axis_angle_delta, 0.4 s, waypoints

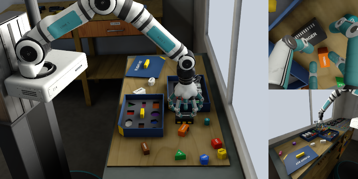R 633 226 879, 0 0 -100, 28 -96 0, 46, tips 0 -12 138, 55 -18 146, 24 33 146, -24 33 146, -55 -18 146. Base. Camera 927 -915 1708, -37 78 -52, 92 38 -8

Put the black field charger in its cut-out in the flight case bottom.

position: 0.0 0.0 0.0; rotation: 0.17 0.50 0.85 0.7; gripper: 6.3; thumb: 0.0 -2.9 0.9; index: 0.0 0.0 0.0; middle: 0.0 0.0 0.0; ring: -0.1 0.0 0.1; little: 0.0 0.0 0.0
base: 0.0 0.0 0.0
